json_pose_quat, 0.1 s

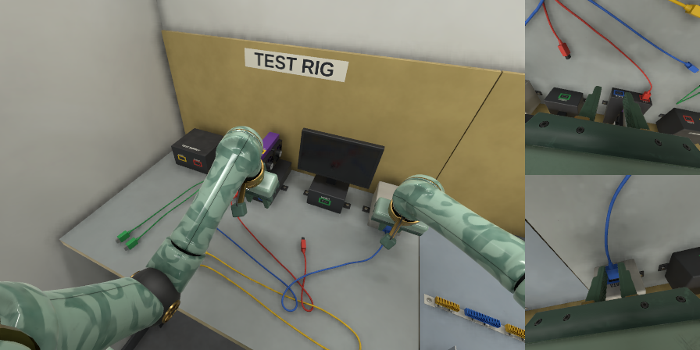R 651 -93 50, 37 1 -93, 1 100 1, 20. L 521 231 138, 34 0 -94, 0 100 0, 38. Base. Head 25 41. Camera 135 36 598, 68 32 -66, 43 -90 0
{"right": {"position": [0.651, -0.093, 0.050], "rotation": [0.189, 0.005, 0.982, 0.006], "gripper": 0.020}, "left": {"position": [0.521, 0.231, 0.138], "rotation": [0.170, 0.001, 0.985, 0.000], "gripper": 0.038}, "base": [0.000, 0.000, 0.000], "head": [0.443, 0.718]}

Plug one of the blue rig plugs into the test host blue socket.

{"right": {"position": [0.659, -0.093, 0.050], "rotation": [0.197, 0.005, 0.980, 0.004], "gripper": 0.000}, "left": {"position": [0.523, 0.231, 0.137], "rotation": [0.170, 0.001, 0.986, 0.000]}}
